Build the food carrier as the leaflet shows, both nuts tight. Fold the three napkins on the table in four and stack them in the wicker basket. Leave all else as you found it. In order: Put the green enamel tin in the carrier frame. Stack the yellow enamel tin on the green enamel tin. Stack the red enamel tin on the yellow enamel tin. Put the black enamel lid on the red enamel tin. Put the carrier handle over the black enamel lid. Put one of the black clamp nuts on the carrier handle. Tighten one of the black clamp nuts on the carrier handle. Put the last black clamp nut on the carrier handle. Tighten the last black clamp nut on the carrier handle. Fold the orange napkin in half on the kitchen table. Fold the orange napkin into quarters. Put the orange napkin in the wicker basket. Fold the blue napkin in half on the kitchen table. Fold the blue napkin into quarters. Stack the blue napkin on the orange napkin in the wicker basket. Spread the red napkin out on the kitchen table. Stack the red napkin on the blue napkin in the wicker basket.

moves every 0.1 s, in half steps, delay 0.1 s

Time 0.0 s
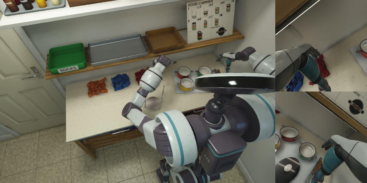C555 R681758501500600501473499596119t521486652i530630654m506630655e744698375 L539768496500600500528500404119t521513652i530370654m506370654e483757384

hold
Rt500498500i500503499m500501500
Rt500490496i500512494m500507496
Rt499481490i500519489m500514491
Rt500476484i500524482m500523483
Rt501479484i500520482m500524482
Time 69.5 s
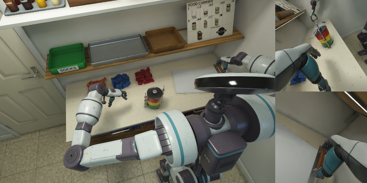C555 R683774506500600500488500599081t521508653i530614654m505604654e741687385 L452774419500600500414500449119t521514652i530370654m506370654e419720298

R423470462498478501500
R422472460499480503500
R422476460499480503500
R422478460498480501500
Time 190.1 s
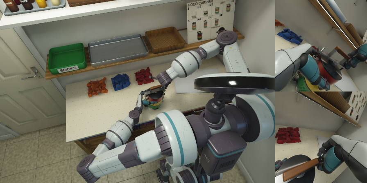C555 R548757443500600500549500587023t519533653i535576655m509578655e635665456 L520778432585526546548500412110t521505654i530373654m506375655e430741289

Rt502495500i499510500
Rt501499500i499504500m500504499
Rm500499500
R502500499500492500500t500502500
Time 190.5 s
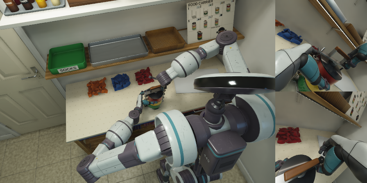C555 R547757443500600500548500587046t521525653i534590654m509592654e634665456 L520778432585526546547500412110t522505654i530373654m506375655e430741289

R504500499500478500500
R504500501500454500500m500499500e538478495
R503500501498426501500
R503500501498408501500e591466486
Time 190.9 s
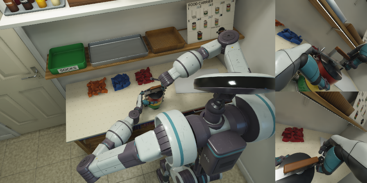C555 R547757444500600500533500595043t521527653i534589654m509590654e638663456 L520778432585526546547500412110t522505654i530373655m506375655e430741289

R504500501499402503500e605468479
R504498499499402503500
R502498499499402503500e611478471
R504500499498414505500e591480469
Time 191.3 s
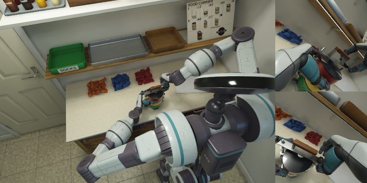C555 R548756444502600500465500594043t521527653i534589654m509590654e657657452 L521778432585526546547500412110t521505654i529373654m506375655e430741289

R505498502498438505500
R503498503498464505500
R503502501499484503500
hold
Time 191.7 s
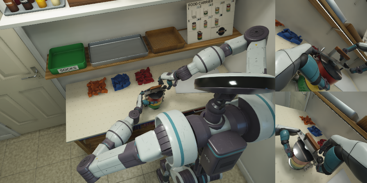C555 R548756444501600501426500567043t521527653i534589654m509590654e670653448 L521778432585526546547500412110t521505654i530373654m506375655e430741289

hold
Rt500503500i500497500m500497500
Rt500504500i500495500m500496500
Rt500504500m500496500
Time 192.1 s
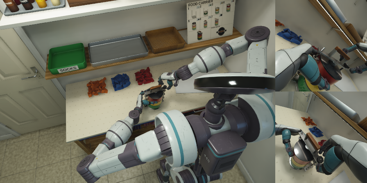C555 R548756444500600501425500566040t521528653i533588655m509588654e671653448 L521778432585526546547500412110t522505654i530373654m506375655e430741289

Rt500504500i500495500m500496500
Rt500503500i500495500m500496500
Rt500503500i500495500m500496500
Rt500499500i500495500m500496500
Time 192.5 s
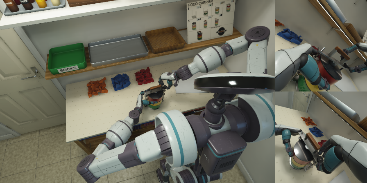C555 R548756444500600501425500566031t521532653i534582655m509583654e671653448 L521778432585526546547500412110t522505654i530373654m506375655e430741289

Ri500495500m500496500
Ri500495500m500496500
Rt500499500i500495500m500496500
Ri500495500m500496500
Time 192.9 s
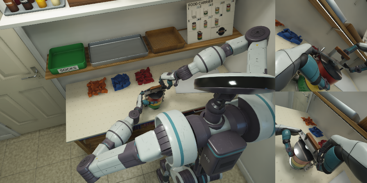C555 R548756444500600501425500566027t521531653i534577655m509579654e671653448 L521778432585526546547500412110t522505654i530373654m506375655e430741289

Ri500500499m500496500
Ri500501499m500496500
Rm500496500
Rt500505500i500498500m500499500
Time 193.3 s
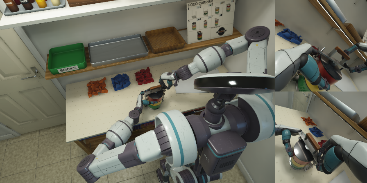C555 R548756444500600501425500566025t521530653i534576654m509574655e671653448 L521778432585526546547500412110t522505654i530373654m506375655e430741289

Rt501514497i499493498m500495497
Rt501516497
Rt502517496i498492498m499493497
R500500500500508500500t502517496m499492497
R500500500500522500500t502518496i498491498m499491497
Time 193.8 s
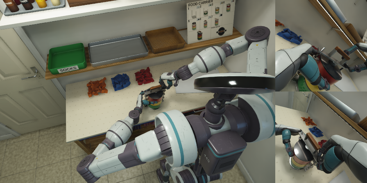C555 R548757444500600501425500566021t521533653i534575654m509574654e671653448 L521778432585526546547500412110t522505654i530373654m506375655e430741289

R500500500500534500500e474510511
R500500500500538500500t504520495i499490497m500490496
R500500500499538498500t504519495
R500502500499538498500t506522494m499489495
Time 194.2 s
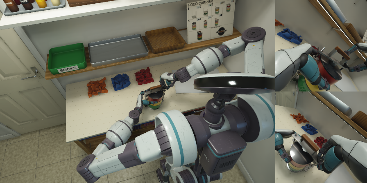C555 R548756444499600500443500582020t519533653i534573654m509574655e668656449 L521778432585526546547500412110t522505654i530373655m506375655e430741289

R500502500502538499500t506525493i498490496m499487494e456504514
R500500500502536499500t507526492i498490496
R498500501501536497500t508526492
R498500501499538498500t510525493
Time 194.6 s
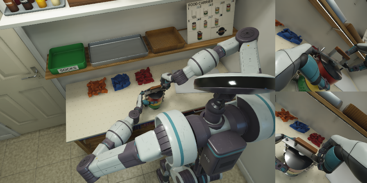C555 R548757444499600500466500594019t516534653i534572654m510574654e660657452 L521778432585526546547500412110t522505654i530373654m506375655e430741290

R498500501499538498500e453506511
R500500500501538497500m498485494
R498500501501538497500
R498500501500538500500t512525493m498485493 Lt503483502i499507502m500505500
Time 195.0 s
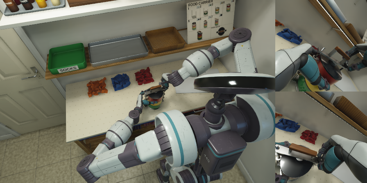C555 R548757443500600500493500600018t517535653i534571653m509575655e651659454 L521778432585526546547500412110t522505654i530373654m506375655e430741289

R500500500500538500500e455510505
R500500500501540497500
R498500501501540497500
R498500501499538498500
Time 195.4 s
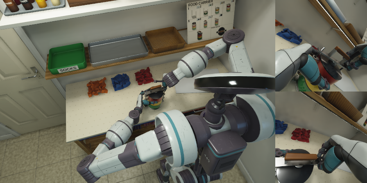C555 R548757443500600500520500598017t517535653i534570653m508575655e643662455 L521778432585526545547501412110t522504654i529373654m506375655e430741289

R498500501500538500500e465512504
R498500501500540500500t514524492
R500498500499532498500
Rt516524493m500482492
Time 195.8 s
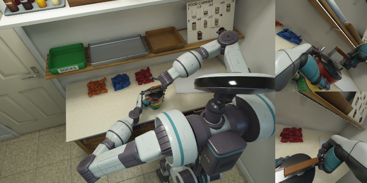C555 R548757444500600500545500589015t521537652i534568653m508577655e637665456 L521778432585526545547501412109t522504654i529373654m506375655e430741289

Rt505521493m500481491
Lt501485502
Rt503520493i498495498
Rt502510497i499498499m499490496
Rt501500500i501500500m499500500
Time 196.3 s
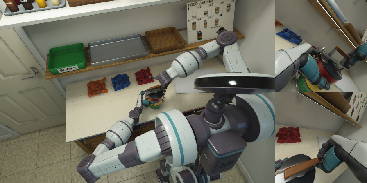C555 R548757444500600500548500588015t525538652i533568653m510577655e635666456 L521778432585526545547501412109t522504654i529373654m506375655e430741289

Rt501500500i500501500
Rt501499500i500501500m500501500
R500500500i499501500
R500500500500502500500t501499500i500501500m501501500
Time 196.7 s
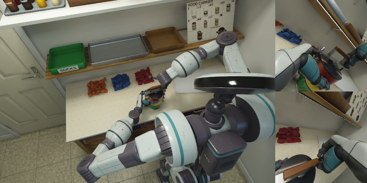C555 R548757444500600500548500588018t524536652i534569653m509579656e635666456 L521778432585526545547500412109t522504654i529373654m506375655e430741289

Rt501495500i500506500m500504499
Rt499490501i501516501m500510499
Rt498485501i500520501m500512499
Rt497487500i500516501m500507499
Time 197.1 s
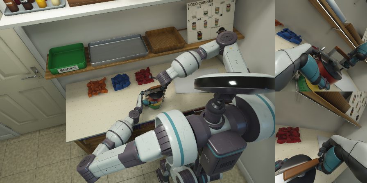C555 R548757444500600500549500587033t524530653i534579653m509586655e635666456 L521778432585526545547500412109t522504654i529373654m506375655e430741289

Rt498495500i499507501m500502500
Rt499502500i500501501m500499500
R500500500500492500500t500505500
R502500499500476500500t500505500i500499500m500499500
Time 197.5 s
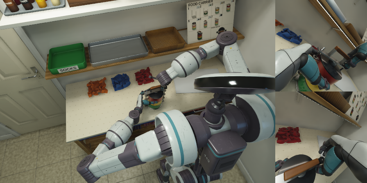C555 R548757444500600500548500588047t522523653i534590655m509590654e635666456 L521778432585526545547500412109t522504654i529373654m506375655e430741289

R503500501501454502500e541476496
R504500501501426502500
R502498499499408503500e590466485 Lt501485502i501507502m499505501
R502498499499402503500
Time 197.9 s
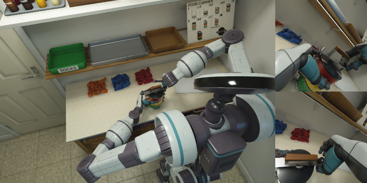C555 R548757444501600500509500600043t522526653i534589655m509590654e642662456 L521778432585526546547500412109t522503654i529373654m506375655e430741289

R502498499499402503500e611474473
R503500501499402503500e606474468
R503498501499414503500
R504500501498438505500
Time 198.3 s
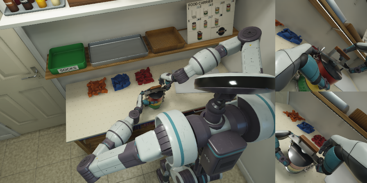C555 R548757444502600501449500586043t522527653i534589655m509589654e662656451 L521778432585526546547500412109t522504654i529374655m505376655e430741289

R503496501498464505500
R503498501497484503500
R500500500e503494497
hold
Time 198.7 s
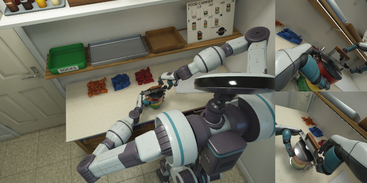C555 R548756444500600500425500566043t522527653i534589655m509589654e672654448 L521778432585526546547500412109t522504654i530374655m505376655e430741289

Rt500502500i500497500m500497500
Rt500504500i500495500m500495500 Lt500485502
hold
Rt500503500i500495500m500495500
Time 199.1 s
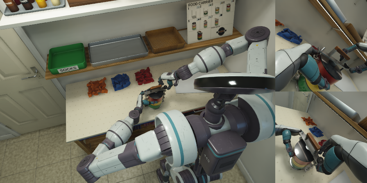C555 R548757444500600500425500566039t522528653i534587655m509587654e672654448 L521778432585526546547500412109t522504654i530374655m505376655e430741290

Rt499503500i500495500m500495500
Rt499498500i500495500m500495500
Ri500495500m500495500
Rt500498500i500495500m500495500
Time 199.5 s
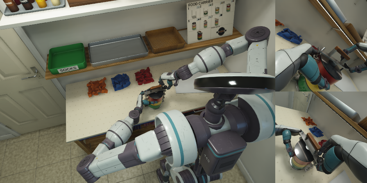C555 R548757443500600500425500566031t521529653i534580655m509580654e672654448 L521778432585526546547500412109t522504654i530374655m505376655e430741290

Ri500495500m500495500
Ri500495500m500495500
Ri500495500m500495500
Ri500495500m500495500
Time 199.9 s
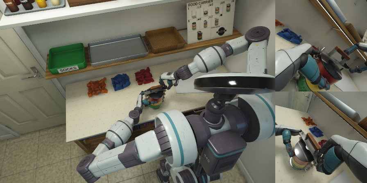C555 R548757444500600500425500566026t521528653i534574655m509575655e672654448 L521778432585526546547500412109t522504654i530374655m505376655e430741290

Ri500494500m500500499
Ri500494500m500501500
Rt500507500i499497499m500496499
Rt501517497i498494497m499491497
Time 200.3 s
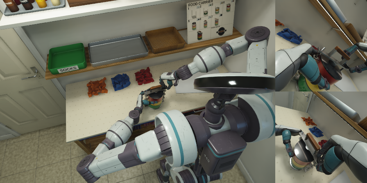C555 R548756444500600500425500566024t521528653i534570656m509574655e672654448 L521778432585526546547500412109t522504654i530374655m505376655e430741290

Rt502524494i497490495m499488495
Lt499484501m501505500
Rt502517496i498491497m499491496
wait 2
Rt501517496
hold
R500500500500508500500
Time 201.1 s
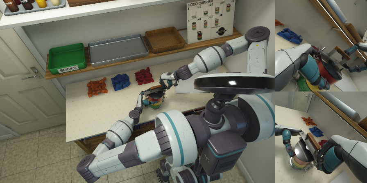C555 R548757443500600500425500566019t521532653i533570655m508572655e672654448 L521778432585526546547500412108t521503654i530374655m506376655e430741290

R500500500500522500500
R500500500502534499500
R500500500502538499500e469510513
R501500502500538500500t504518495m500490495
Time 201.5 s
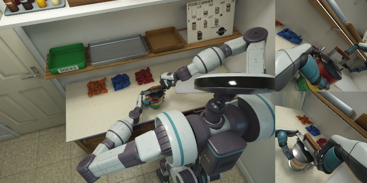C555 R548757443500600500435500576019t519532653i533570655m508572655e669656449 L521778432585526546547500412108t521503654i530374655m506376655e430741290

R501500502499538498500t507520495i498491496m500488495
R500500500501538497500t508523494i498490496m499487494
R500500500501538497500t510524494i498490496m499486494e453504512
R500498500502538499500t512524493i498491496 Lt501485502i500507502
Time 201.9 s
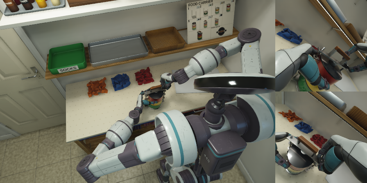C555 R548757443500600500457500590018t514532652i533568654m509573655e662659452 L521778432585526546547500412108t521503654i530374655m506376655e430741290

R501498502502538499500t515524494m499485493
R500500500499538498500e453506512
R500498500499538498500t519525494i498493497m498484492
R498498501499540498500
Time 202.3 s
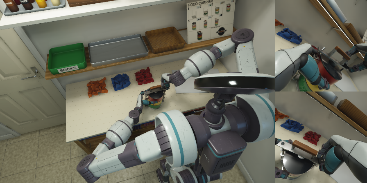C555 R548757444499600500482500598017t510533652i534566653m510574655e654660454 L521778432585526545547500412108t521503654i530374655m506376655e430741290

R498498501499540498500t522525493e454510508
R496500499502540499500
R496500499501540497500
R497500499499538498500e457512505
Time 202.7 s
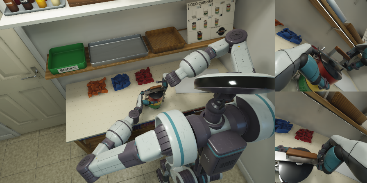C555 R548757444500600500506500600018t520532653i533566653m509574655e646662455 L521778432585526545547500412108t521503654i530374655m506376655e430741290

R499498498499538498500t499518495i499495499m498478490
R498498494500538500500t492513496i499494498m499484494
R496500495499538498500t493512497
R496500495499530498500t495514496i499492498m500484494
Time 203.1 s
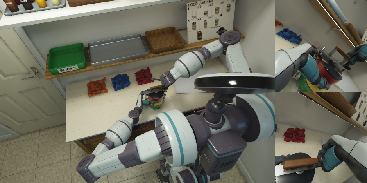C555 R548757444499600501536500593000t529546650i532562652m508571655e639666456 L521778432586526544546500411106t521503654i530375655m506377655e430740289

hold
Rt496516495i498491498m498483493e479498501 Lt503485502
R496506499498504494500t496518494i498491497m497482492
Ri498490497m497482492
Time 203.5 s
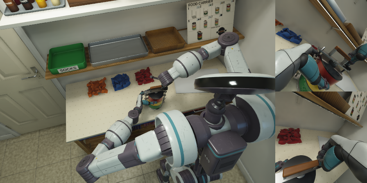C555 R548756444497600501547500588000t528545651i533560653m510570656e638667456 L520778432586526544545500411106t520503654i530375655m506377655e430740289

R495502498498502494500t497519493i498490496m498481491
R496496499498496494500
R497492499498488494500t498518494i497493497m499484492
R499488498498476494500t496508498i499503500m498495496
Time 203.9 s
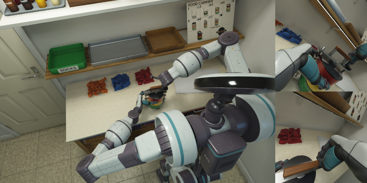C555 R548756444498600501546501589000t527545652i534559653m510569656e638666456 L520778431586526544545500411106t521503654i530375655m506377655e429740289

R502490495499468496500t497500502i500508501m499503499 Lt504485502i499504501m499502500
R505496492499464498500t497492502i502513500m500512501e528478494
R508498493499462498500t497495502i501509501m500510502e534478494
R509498495500460500500t496491501i500508500m500508501e540482492 Li499505501
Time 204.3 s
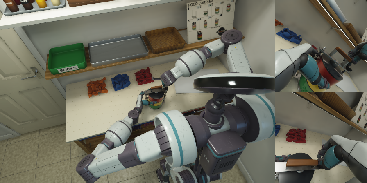C555 R548754444500600500529500596000t525549652i534566655m509565653e642663456 L520778432586526544546500411104t521502654i530376655m506379655e430740289

R508500493498460501500t495489501i499507500m500507500e546488492 Lt502487501
R507502491498460501500t496485501i499509500m500509500e546490492
R504502494498460501500t498482500i500511500m500511500e545490490
R505500496498462501500t500487500i500511500m500511500
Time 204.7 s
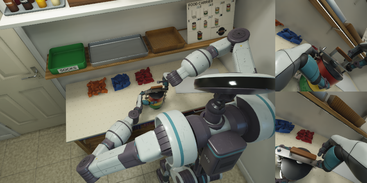C555 R549753442500600500502500600018t521539653i534576655m509576654e650659454 L520778432585526545546500411103t522501654i529377655m505379655e430741289

R503498497499462503500t501494500i500509500m500509500
R502502495499462503500
R503502497499462503500t501501500e545492488
R503502497498462501500
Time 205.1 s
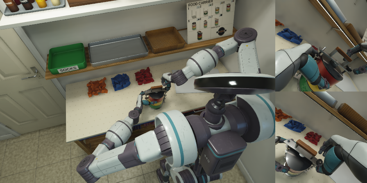C555 R549753441500600500471500596045t520524653i534589655m509590654e659658452 L520778432585526545547500412103t521502654i529377655m505379655e430741289

R503502497500462500500
R501500497501460502500
R502502499499466503500e540494486
R502502499499474503500
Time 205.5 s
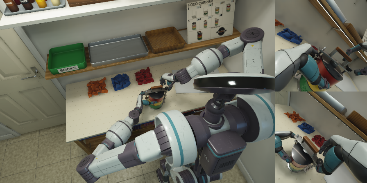C555 R550754440501600501445500584045t521525653i534590655m509590654e667657450 L521778432585526545547500412103t521502654i529377655m505379655e430741289

R502500499498482501500
R502502499498492501500
hold
hold
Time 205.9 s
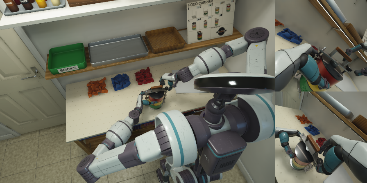C555 R550754440500600500434500575045t521525653i534590655m509590654e671656448 L521778432585526545547500412103t521502654i529377655m505379655e430741289

hold
Lt501490502i501502501
Lt500497501i500501500
Lt500501500i500499500m500499500
hold
Li500498499m500498500
